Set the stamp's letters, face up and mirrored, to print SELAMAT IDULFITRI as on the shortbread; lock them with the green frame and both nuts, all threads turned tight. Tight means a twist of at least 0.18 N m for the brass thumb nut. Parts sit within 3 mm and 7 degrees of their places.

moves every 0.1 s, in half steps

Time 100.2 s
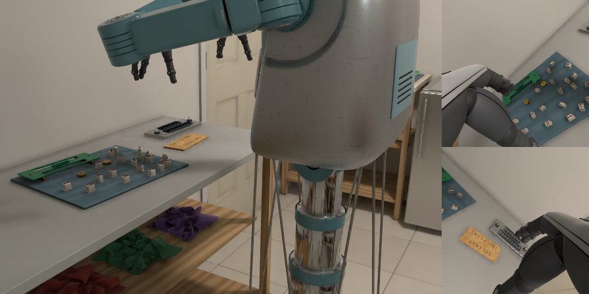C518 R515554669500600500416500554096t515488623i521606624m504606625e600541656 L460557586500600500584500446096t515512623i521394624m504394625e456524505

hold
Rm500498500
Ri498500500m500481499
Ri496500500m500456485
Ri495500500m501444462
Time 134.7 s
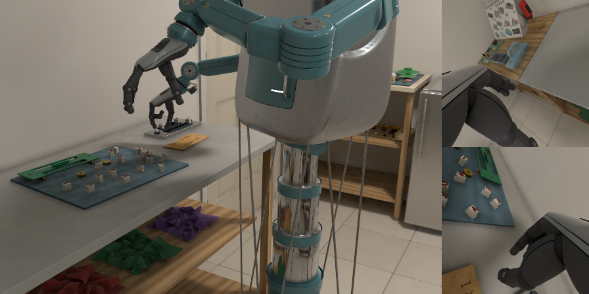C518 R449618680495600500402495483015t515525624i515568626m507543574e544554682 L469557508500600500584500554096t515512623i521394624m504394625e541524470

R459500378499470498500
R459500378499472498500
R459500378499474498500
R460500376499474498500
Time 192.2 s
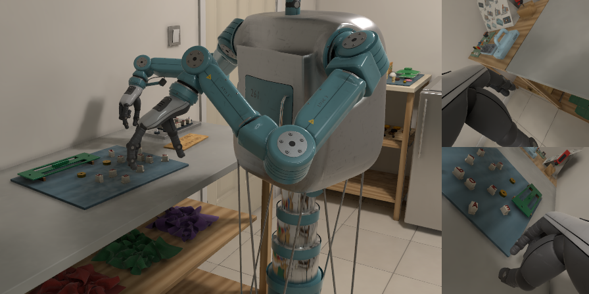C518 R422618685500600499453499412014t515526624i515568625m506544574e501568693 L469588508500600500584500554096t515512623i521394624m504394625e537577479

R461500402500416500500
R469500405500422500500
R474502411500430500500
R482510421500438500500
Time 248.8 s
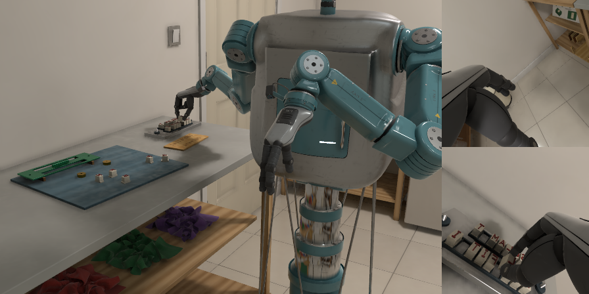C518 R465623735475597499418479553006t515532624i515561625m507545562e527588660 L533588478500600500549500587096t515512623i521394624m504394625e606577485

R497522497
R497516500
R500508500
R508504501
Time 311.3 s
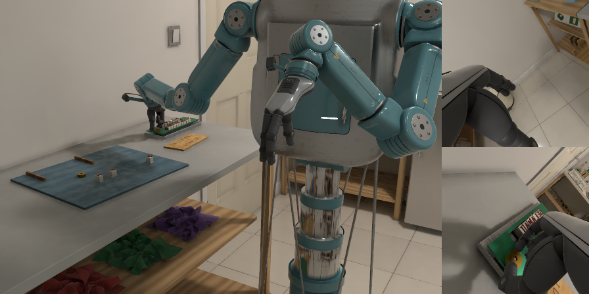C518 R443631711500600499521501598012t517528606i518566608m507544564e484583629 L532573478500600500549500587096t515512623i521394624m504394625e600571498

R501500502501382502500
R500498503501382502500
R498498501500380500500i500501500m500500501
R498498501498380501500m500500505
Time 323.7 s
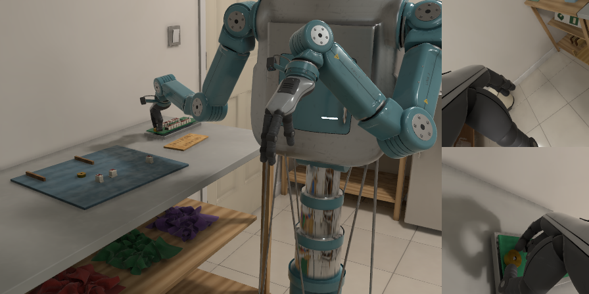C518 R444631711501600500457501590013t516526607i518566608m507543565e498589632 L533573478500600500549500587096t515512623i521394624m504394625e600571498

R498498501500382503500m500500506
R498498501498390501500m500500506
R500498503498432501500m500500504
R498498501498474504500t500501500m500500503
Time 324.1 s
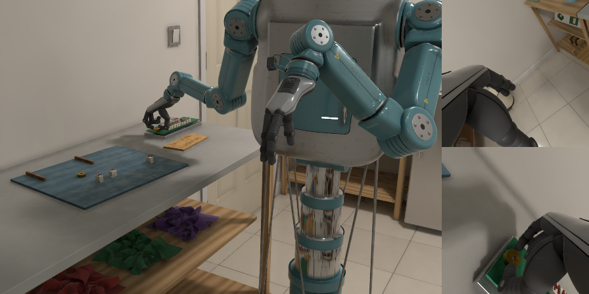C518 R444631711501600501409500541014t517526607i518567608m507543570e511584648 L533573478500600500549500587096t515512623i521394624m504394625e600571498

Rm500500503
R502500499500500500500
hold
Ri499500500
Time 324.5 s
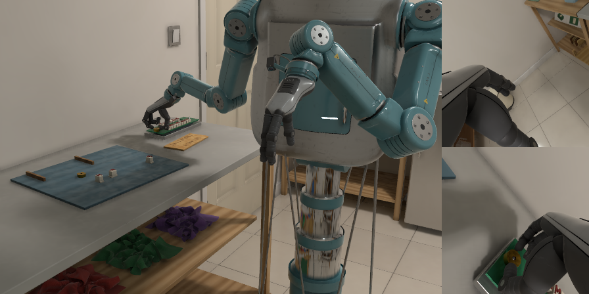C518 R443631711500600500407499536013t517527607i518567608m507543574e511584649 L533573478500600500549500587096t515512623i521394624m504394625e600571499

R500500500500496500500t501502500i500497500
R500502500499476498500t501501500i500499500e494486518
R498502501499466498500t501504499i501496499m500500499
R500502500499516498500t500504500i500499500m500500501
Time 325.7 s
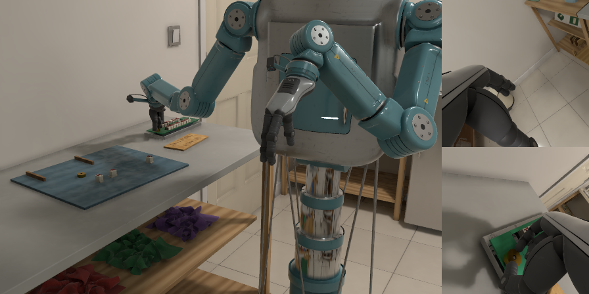C518 R444631710500600499521501598010t517529606i518565607m507543568e483583628 L533573478500600500549500587096t515512623i521394624m504394625e601571499

hold
R498500501503506500500m500500497
hold
R498500501500500500500
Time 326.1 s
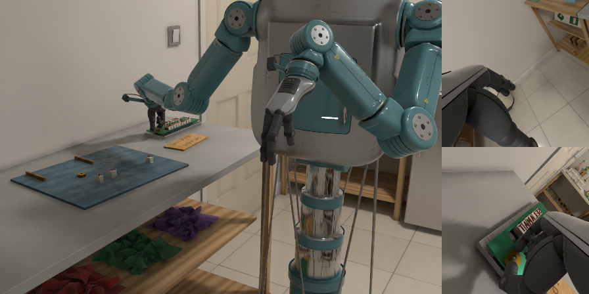C518 R444631710500600500532500595010t517530606i518565607m507544565e481581629 L533573478500600500549500587096t515512623i521394624m504394625e601571499

Ri502491496m500501498
hold
R498500501500502500500t501506498i501493497m500501499
R498500501500510500500t500502499i500498499m500500501
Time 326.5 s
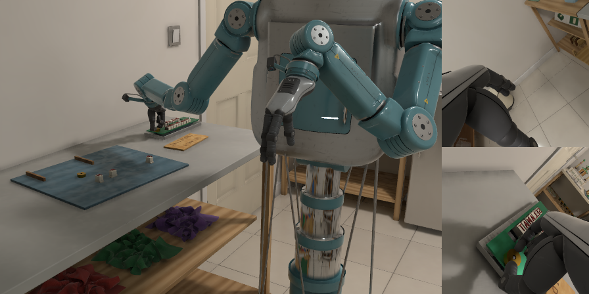C518 R444631710500600499533501594010t518529606i518564608m507545563e481581629 L533573478500600500549500587096t515512623i521394624m504394625e601571499

Rt500499500i500501500m500499501
R498502501500466500500t500498500i500502500m500499501
R498502501500414500500
R501502502500388500500
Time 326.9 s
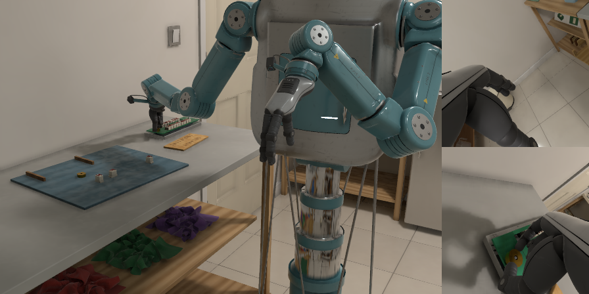C518 R443631710501600499496501600012t518528606i518567608m507544564e486585628 L532573478500600500549500587096t515512623i521394624m504394625e600571499

R500498503501382502500
R500498503500382503500
R500500503498382501500
R500500503498382501500t500499500m500500505
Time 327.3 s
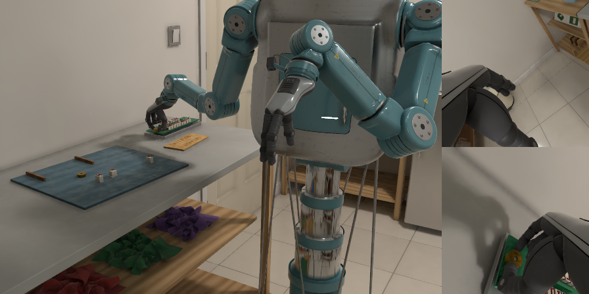C518 R443631711502600500421501561013t518527606i518567608m507544564e505588639 L533573478500600500549500587096t515512623i521394624m504394625e600571499

R501498502500390503500
R501498502498432504500m500500505
R500498500497474503500m500500503
Rm500500504
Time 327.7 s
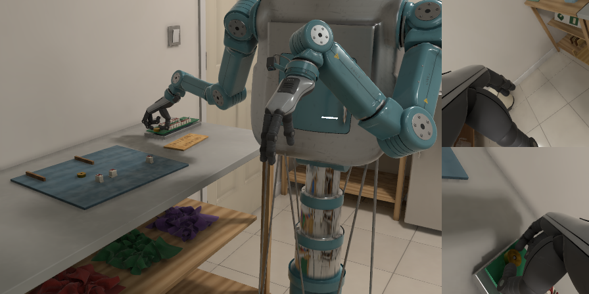C518 R443631711500600500403500524013t518527606i518567608m507543570e511582652 L533573479500600500549500587096t515512623i521394624m504394625e601571499

R499500498500500500500
Rm500500503
hold
Rt500503500i500497500
R500500500500504500500t500505500i500495500
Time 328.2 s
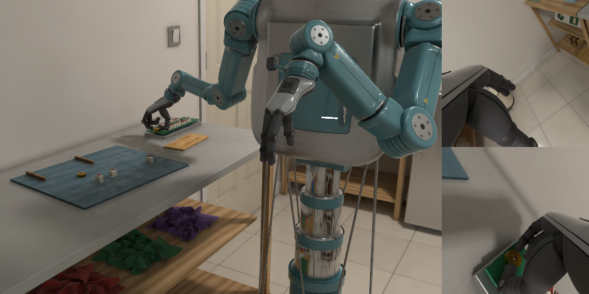C518 R443631711500600500403500523013t518527606i518567608m507543574e511582652 L532573478500600500549500587096t515512623i521394624m504394625e601571499

R501500502500508500500
R501500502500520500500t499500500i500499500
R500500500500534500500t500505498i501494497m500500499e492520470
R500502500500540500500t501511495i502489494m500500497
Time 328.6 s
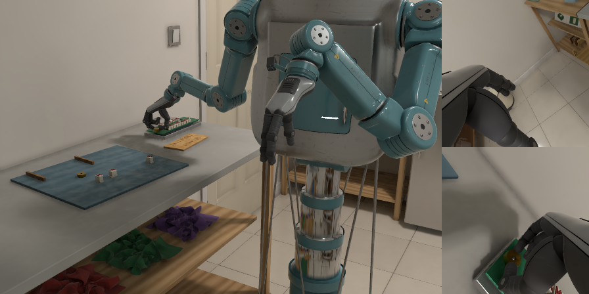C518 R443631711500600500406500534010t517529607i518564608m507543574e510584648 L533573478500600500549500587096t515512623i521394624m504394625e601571499

R500502500500540500500
R500502500500538500500t502513495i503487494m500500497
R500502500500538500500m500500497
R500502500500540500500t501514494i502486493m500500497
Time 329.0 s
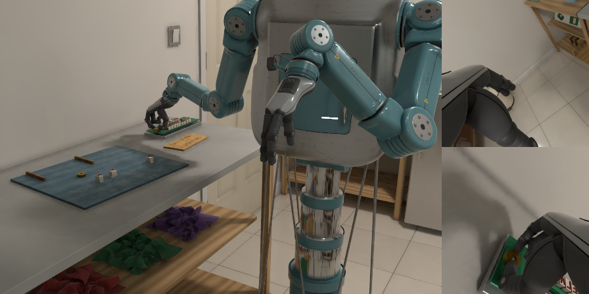C518 R444631711500600500422500563009t518529606i519564608m507543570e508587642 L533573478500600500549500587096t515512623i521394624m504394625e600571499

R499502498500540500500m500500497
R499502498500540500500t501515493i502485492m500500497
R500502500500540500500
R500502500500538500500t502516492i503484491m500501498
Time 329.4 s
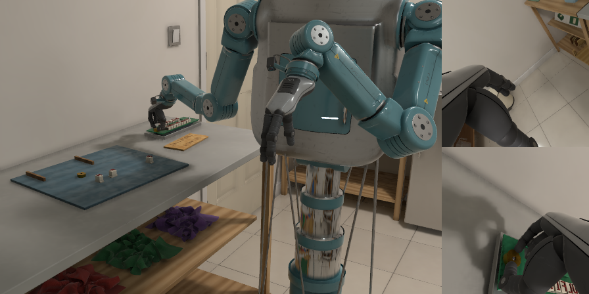C518 R444631711499600500444500583009t517529607i518564608m507543566e502589635 L533573478500600500549500587096t515512623i521394624m504394625e600571499

R500502500499538498500e463498472
R500502500499540498500
R499502498502540499500t502518491i504483490m500501498
R499502498502538499500
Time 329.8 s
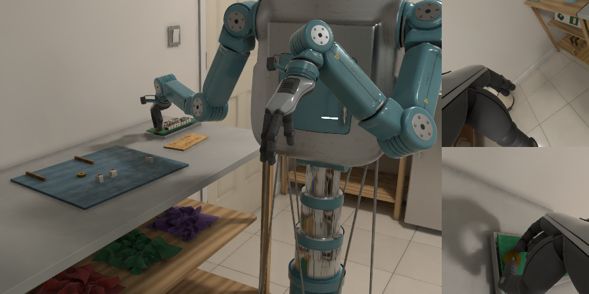C518 R444631711500600500471500596010t518529606i518564608m507545565e495588630 L533573478500600500549500587096t515512623i521394624m504394625e600571499

R497502500500538500500
R494502500500538500500
R494502500500538500500
R494502500500540500500
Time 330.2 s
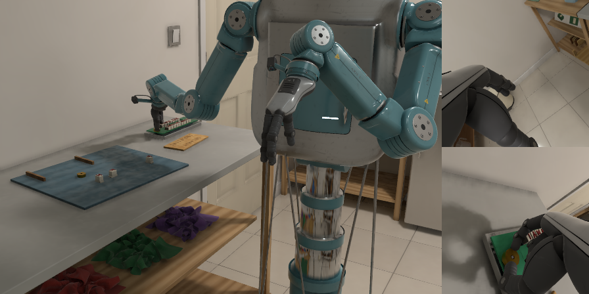C518 R444630711500600500499500600010t517529607i524563608m507545563e488586627 L533573478500600500549500587096t515512623i521394624m504394625e600571499

R494502500500536500500
R496502501500522500500
R494502502
hold
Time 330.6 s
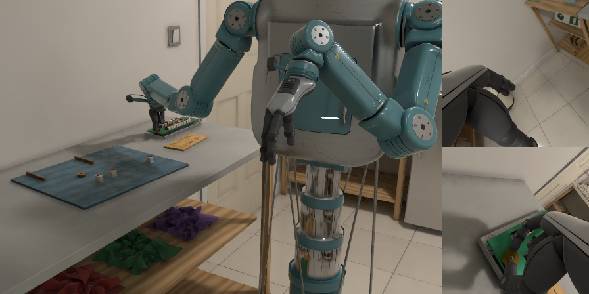C518 R444630710500600500517500598010t517529607i524563608m507545563e484584627 L533573478500600500549500587096t515512623i521394624m504394625e600571499

hold
R498502501500500500500t504518490i497482489
hold
hold
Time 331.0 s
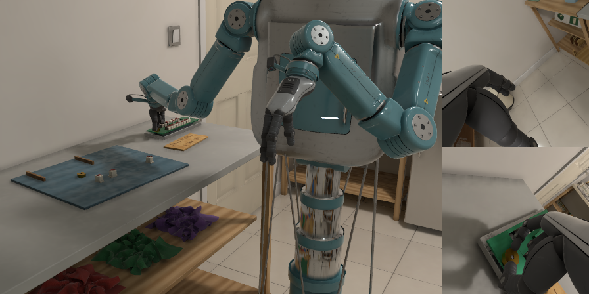C518 R445630710500600500518500598010t519529607i524563608m507545563e484584627 L533573478500600500549500587096t515512623i521394624m504394625e600571499

hold
R500500500500500500500
hold
hold
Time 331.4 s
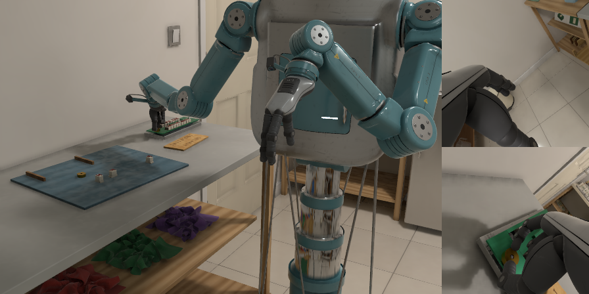C518 R445630710500600500518500598010t519529607i524563609m507545563e484584627 L532573478500600500549500587096t515512623i521394624m504394625e600571499

hold
Rt503518491i498482489
R498502501500496500500t501510496i497490495
R496502501500488500500t499500500i501500500
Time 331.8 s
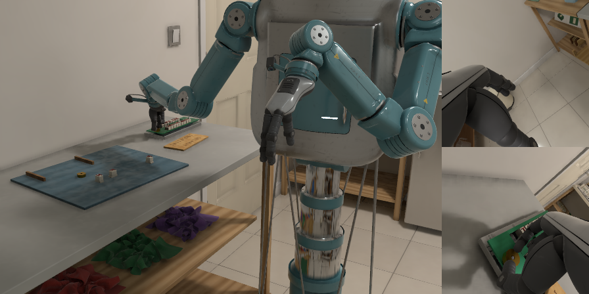C518 R444630710500600500516500599010t520529607i519563609m507545563e484584627 L532573478500600500549500587096t515512623i521394624m504394625e600571499

R497502503500476500500t499499500i504501500
R494504502500462500500t499498500i503502500
R497504503499440498500t500497500i501503500
R498502501499412498500t500496501i501503500m500500501
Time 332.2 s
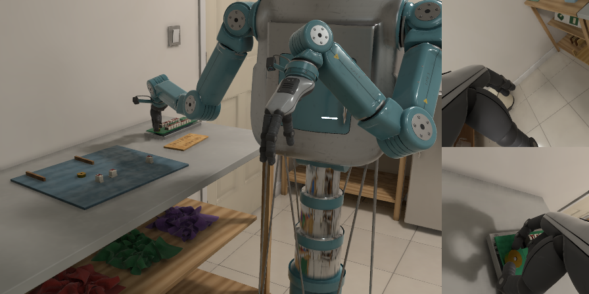C518 R443631711501600500480500598014t519527607i523566609m507545563e490587628 L532573478500600500549500587096t515512623i521394624m504394625e600571499

R501500502498394501500t500498500i500503500m500499502
R501500502498388501500t499500500i498502500m500499505
R500498503500386503500t498501499i496500499m500500506
R498498501500386503500m500500506
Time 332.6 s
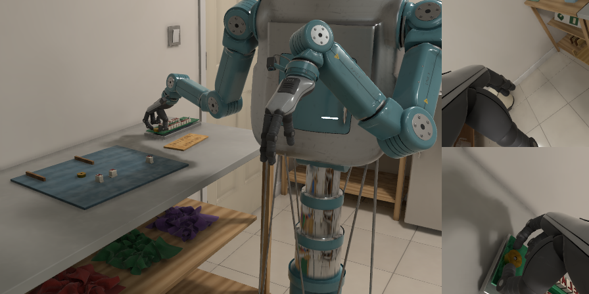C518 R443631711501600500414501551015t518526607i520568608m507544569e507587642 L532573478500600500549500587096t515512623i521394624m504394625e600571499

R501498502500412503500i497499499m500500505
R501496502500456503500i498500500m500499504
R499500498i498500500
hold
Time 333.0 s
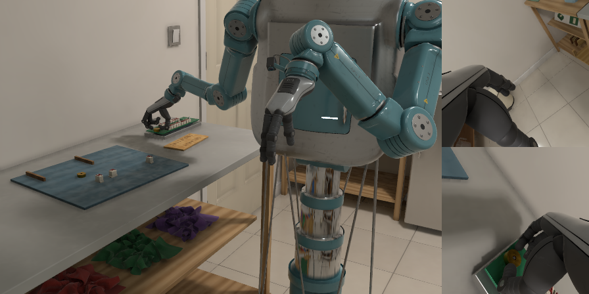C518 R443631711500600500403500524014t517526607i518567608m507544573e511582652 L533573478500600500549500587096t515512623i521394624m504394625e600571499

R500500500
R500500500499502498500t500505500i500495500m500500501
R500500500499504498500e492502494
R500500500499514498500i500495500
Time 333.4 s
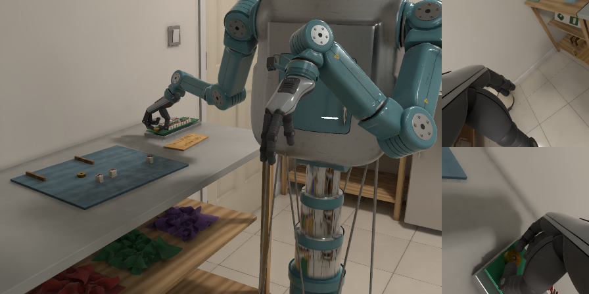C518 R443631711500600500403500526010t517529607i517564608m507543574e510582651 L533573478500600500549500587096t515512623i521394624m504394625e600571499

R500500500500528500500t500501499i500497499
R500500500500536500500t501508496i502491495m500500497
R500500500500540500500t502515493i503486492
R500500500500540500500t502517492i503484491m500500497
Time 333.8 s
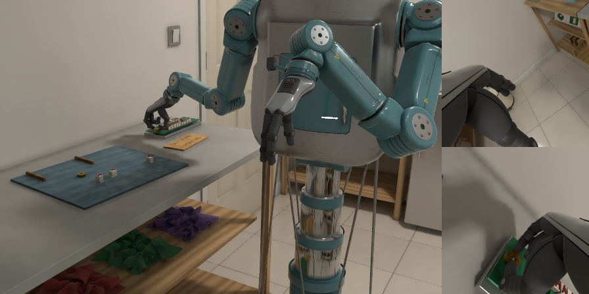C518 R443631711500600499412501548010t517529606i518564608m507543572e509585646 L533573478500600500549500587096t515512623i521394624m504394625e601571499

R500500500500540500500t502518491i503482490m500500497
R500500500500540500500m500500497
R499500498500538500500m500500497
R496502495500538500500t503519491m500500497
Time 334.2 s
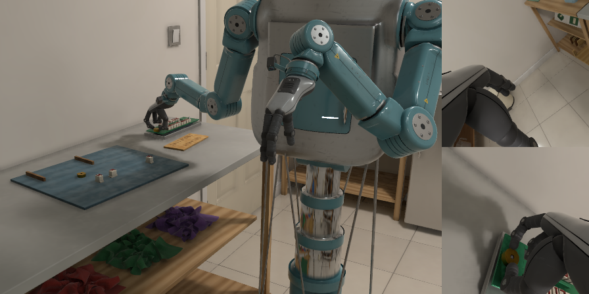C518 R444631712500600499433500574009t515529607i527563608m507544568e506588640 L533573479500600500549500587096t515512623i521394624m504394625e600571499

R496502495500538500500e467508465
R496502495500538500500t507519491m500500497
R496502495500540500500
R495502497499540498500t509518490i494483489m500500497
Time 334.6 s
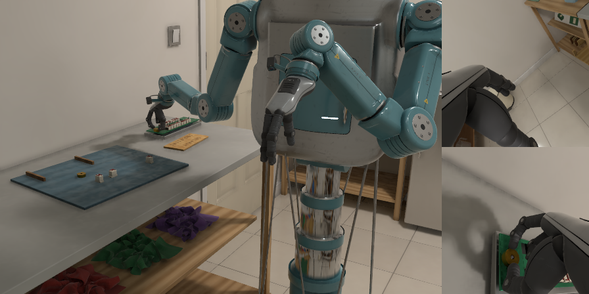C518 R444630711500600500457500590008t513530607i528563609m507544565e500589633 L533573478500600500549500587096t515512623i521394624m504394625e600571498

R495502497499538498500
R496502498502538499500
R499502498502540499500t504517491i504483490m500501499
R497502500500540500500
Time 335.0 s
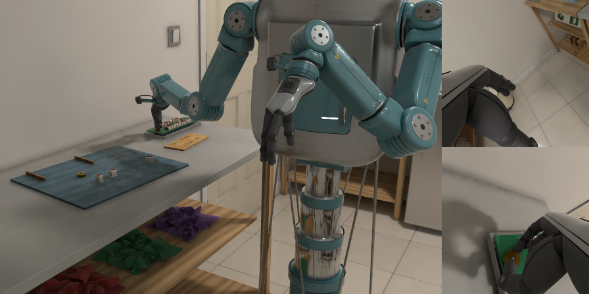C518 R444631711500600500485500599009t519530607i519564609m507544563e492588629 L533573478500600500549500587096t515512623i521394624m504394625e600571498

R497502500500540500500
R493502498500532500500
R492502499499522498500
R493502501500516500500i498482489
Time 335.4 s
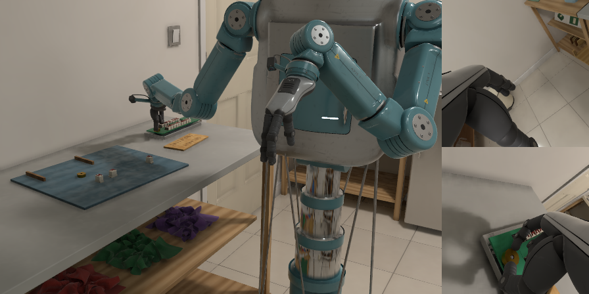C518 R444630711501600500507500600010t518529607i523564609m507545563e487586627 L533573478500600500549500587096t515512623i521394624m504394625e600571498

R493502501500514500500
R493502501500512500500
R494502500500512500500
R494502500500510500500t507518490
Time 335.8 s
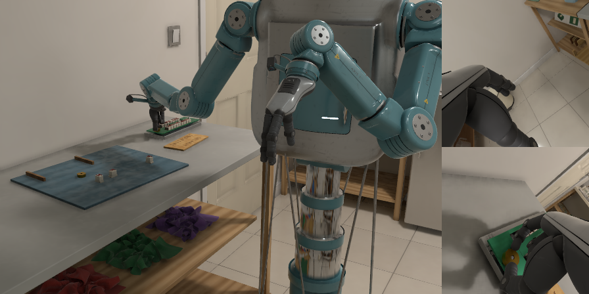C518 R444630710500600500515500599010t516529607i523564609m507545563e485584627 L533573478500600500549500587096t515512623i521394624m504394625e600571498

hold
hold
R498500501
hold
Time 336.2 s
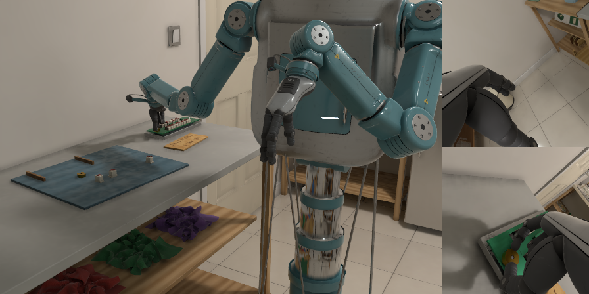C518 R444630710500600500517500599010t517529607i524564609m507545563e484584627 L533573478500600500549500587096t515512623i521394624m504394625e600571498

hold
Rt508519490i498481488
R500500500
hold
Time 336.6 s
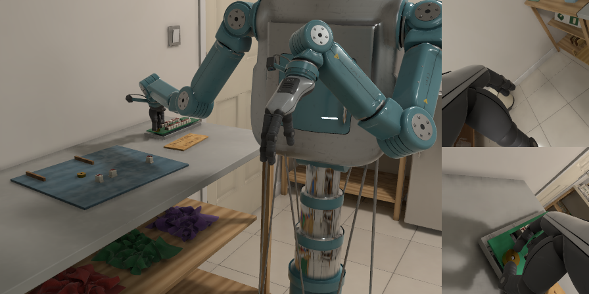C518 R444630711500600500516500599010t518529607i518564609m507545563e484584627 L532573478500600500549500587096t515512623i521394624m504394625e600571499

Ri502483490
hold
hold
hold
Rt503518491i500482489
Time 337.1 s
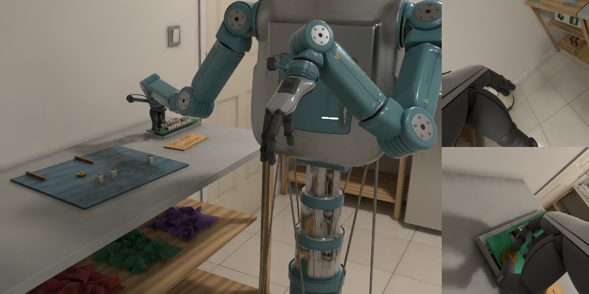C518 R445630710501600500517500599010t521529607i522564609m507545563e485584627 L533573478500600500549500587096t515512623i521394624m504394625e600571498

hold
R496500501500496500500t502509496i500491495
R496502501500490500500t502500500i503499500
R494502500498478501500t502499500i504501500
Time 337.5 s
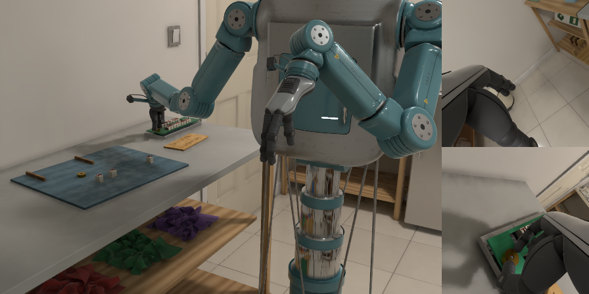C518 R445630711501600500513500599010t521529607i519564608m507545563e485585627 L533573478500600500549500587096t515512623i521394624m504394625e600571498

R493502501498464501500t501498500i502502500
R497504500499438498500t500497501i501503500
R498502501500410500500t500497500i501503500
R501500502498394501500
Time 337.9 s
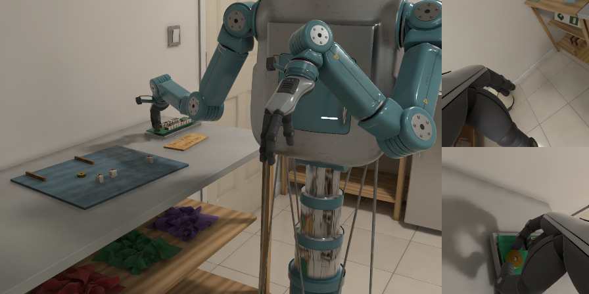C518 R443631711501600499468501595014t521526608i522566609m507545563e495588630 L532573478500600500549500587096t515512623i521394624m504394625e600571499

R500500503498388501500t499500499i499502500m500499503
R498500501500386503500t498501500i498501500m500499507
R498500501500386503500t497501499i496500499m500499509
R501496502500416503500
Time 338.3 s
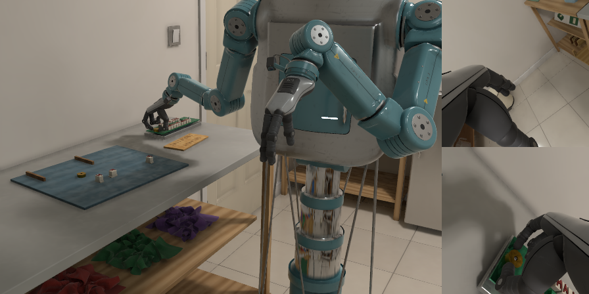C518 R443631711501600500408501540014t519526607i520568608m507543569e510584648 L533573478500600500549500587096t515512623i521394624m504394625e600571499

R501496502498462501500t498500499m499500505
R500500500t499500500i499500500
Rt499500500
hold
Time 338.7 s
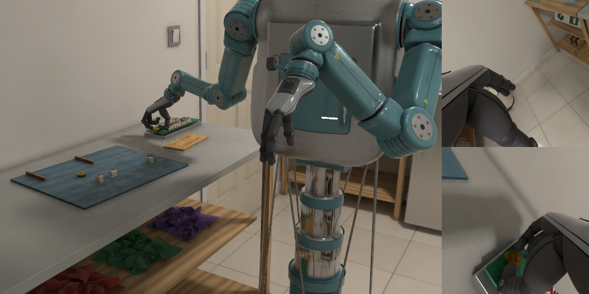C518 R443631711501600500403501524014t518526606i518568608m506543574e511582652 L532573478500600500549500587096t515512623i521394624m504394625e600571499

R500500500500502503500t500505500i500495500
R500500500500504503500
R500500500500514500500i500495500e496510483
R500500500500528500500t500499499i500499499
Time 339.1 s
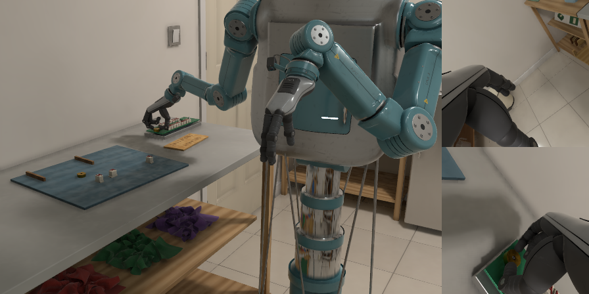C518 R443630711500600500404500529010t517528607i517565608m506543574e510583651 L533573478500600500549500587096t515512623i521394624m504394625e600571498

R500502500500536500500t501502498i501496498m500500499
R500502500500540500500t501504498m500500498
R500502500500540500500
R499502498500540500500m500501498
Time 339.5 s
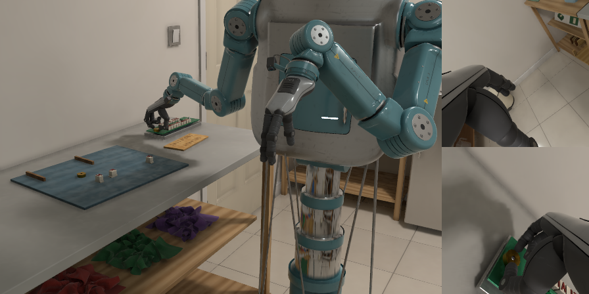C518 R444630711499600500416499554010t516528606i518564607m506543572e509586644 L533573478500600500549500587096t515512623i521394624m504394625e600571499

R499502498500540500500t501504498i500496499
R499502498500540500500t502505498m500500498
R499502498499540498500i500495499e469508466
R499502498499538498500
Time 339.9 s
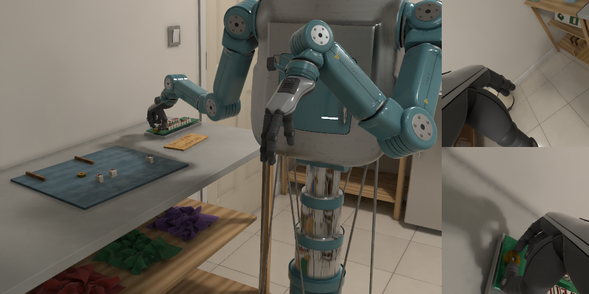C518 R443630711499600500436500577010t516529606i518564608m506543570e504589637 L533573478500600500549500587096t515512623i521394624m504394625e600571498

R500502500502538499500t503506497i501493497m500500498
R500502500502540499500
R499502498500534500500t503508496i501492496
R499502498499524498500
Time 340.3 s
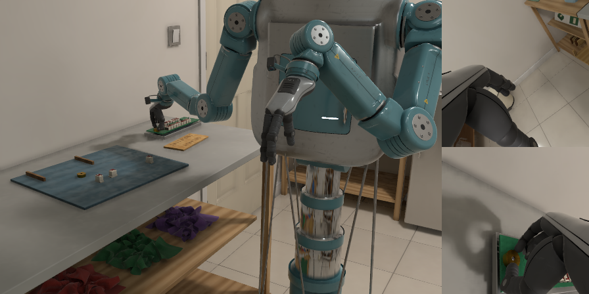C518 R444630711499600500458499591010t515529607i518564608m506543568e498589632 L533573478500600500549500587096t515512623i521394624m504394625e600571498

R499504498499516498500
R497504500500514500500t505510495i502491496m501501499
R497504500500514500500
R497502500500514500500t505511495i502490496m500500498
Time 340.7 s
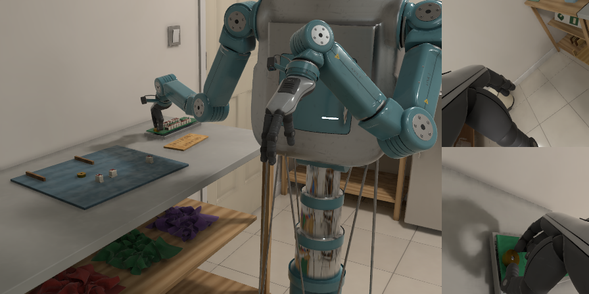C518 R444630711499600500469500595010t515529607i518564608m507544568e496589630 L533573478500600500549500587096t515512623i521394624m504394625e600571498

R496504498499520498500
R496504498499530498500t505512494i501489495m500500499
R496504498500538500500
R494502500500540500500t507513494i502488495m500500499
